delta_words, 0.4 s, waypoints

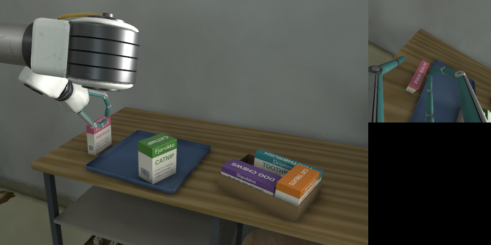R -236 393 985, 30 62 72, 92 1 -39, 56, tips 0 -81 200, 10 6 199, -10 6 200. Base. Camera 510, 1 38 93, 100 -4 0

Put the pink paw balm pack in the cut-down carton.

R left 4 down 26 away 2 cw 1 close 1t500500500i500500500m500499499 B500500500
